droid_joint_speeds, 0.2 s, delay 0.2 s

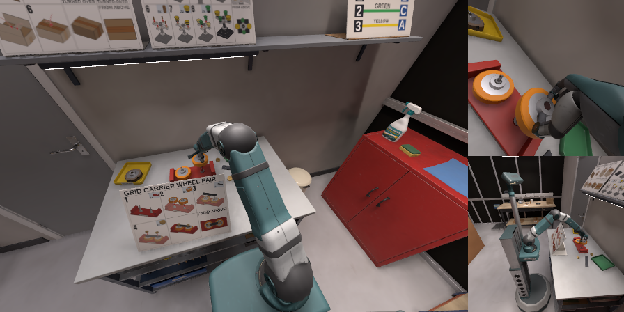R joints -13 43 88 10 0, 712 160 134, 4 0 -100, 97 22 4, 18, tips 18 23 107, 17 68 108, 6 44 62. Torso joints 686. Base. Camera 19 151 792, 69 -20 -69, -28 -96 0

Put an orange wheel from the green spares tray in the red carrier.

[0.01, 0.01, 0.00, 0.00, 0.00, 0.97, 0.000, 0.000, 0.000, 0.000, 0.000, 0.000, 0.000, 0.000, 0.000, 0.000, 0.000, 0.000, 0.00]
